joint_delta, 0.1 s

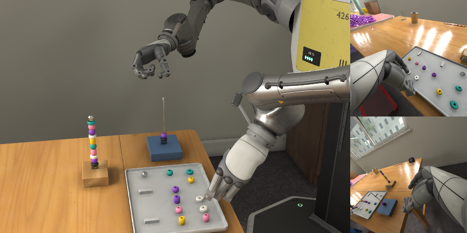R joints -31 89 -2 135 -9 -13 151, 471 -322 140, 33 78 -53, 92 -39 0, 15, tips 16 29 122, 18 73 123, 7 47 80, -11 44 71. L joints 85 57 -93 119 -138 66 -39, 586 117 37, 19 -45 -87, -84 -54 9, 13, tips 16 -30 122, 18 -71 124, 6 -47 80, -11 -43 71. Torso joints 533. Base. Camera 1131 807 617, -50 -76 -42, -84 55 0

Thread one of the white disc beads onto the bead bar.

R495504508502503500502501t500500500i500500500m500500500r500500500 L505493498496501505504499t500500500i500500500m500500500r500500500 T497 B500500500
